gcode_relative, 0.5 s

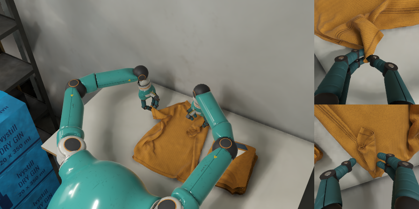R 653 5 74, 17 13 -98, 14 98 15, 49, tips 0 -34 145, 12 33 147, -12 32 146. L 605 252 64, 12 -11 -99, -96 22 -14, 0, tips 0 5 146, 12 -7 146, -12 -6 148. Camera -362 -589 1327, 55 46 -70, 60 -80 -5

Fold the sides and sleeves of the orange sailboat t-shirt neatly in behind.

T1 G91 G1 X-0.6 Y0.7 Z-27.3 A-0.5 B-0.9 C4.3 S48.9
